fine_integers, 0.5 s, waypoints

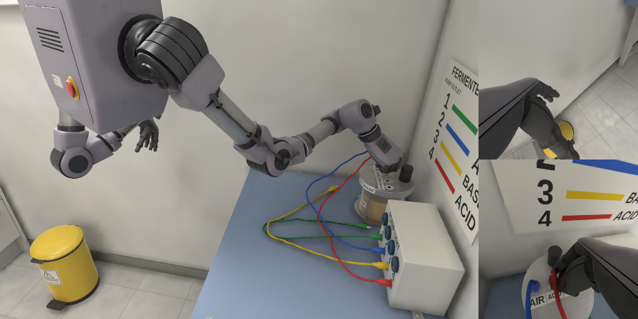R 633 -443 175, 42 8 -90, -9 -99 -13, 0, tips 12 35 126, 21 58 128, 5 43 122, -12 43 56, -28 41 51. L 211 307 154, -47 -2 -88, -78 -47 42, 96, tips 15 12 123, 26 -105 124, 5 -106 125, -16 -106 122, -40 -102 103. Base. Camera -289 -712 713, 61 62 -50, 70 -72 -4
63301,-44318,17524,-29587,1813,-6449,23,1207,3517,12552,2131,5768,12754,500,4312,12220,-1184,4348,5551,-2786,4068,5057,21102,30654,15359,24134,-14475,-5946,9600,1502,1198,12309,2592,-10543,12444,500,-10619,12530,-1612,-10634,12168,-3972,-10202,10318,0,0,0

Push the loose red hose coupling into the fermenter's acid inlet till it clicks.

63158,-44458,17124,-29556,1872,-6436,0,1714,6350,11531,1937,3783,12071,500,3977,12006,-1165,4261,5546,-2767,4079,5058,21026,30631,15354,24135,-14474,-5949,9600,1500,1195,12310,2592,-10540,12445,500,-10616,12531,-1612,-10633,12168,-3972,-10201,10319,-32,-37,3
